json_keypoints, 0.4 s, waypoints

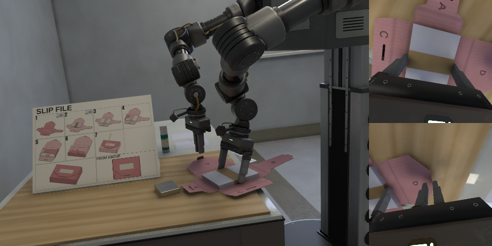R 440 -119 60, 0 0 -100, 19 -98 0, 13. L 400 68 26, 31 6 -95, 18 -98 0, 104. Base. Camera 755 966 432, -23 -94 -23, -96 26 -10
{"right": {"points": [439.8, -118.5, 180.4, 436.9, -102.2, 60.3, 443.1, -135.1, 60.4]}, "left": {"points": [362.9, 61.2, 140.3, 411.3, 7.1, 26.3, 388.4, 129.4, 26.5]}, "base": [0.0, 0.0, 0.000]}

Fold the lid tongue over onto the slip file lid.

{"right": {"points": [440.5, -118.4, 179.9, 437.4, -102.1, 59.8, 443.7, -135.0, 59.9]}, "left": {"points": [363.7, 61.9, 140.2, 412.6, 5.2, 26.1, 388.6, 132.9, 26.3]}, "base": [0.1, 0.0, 0.000]}
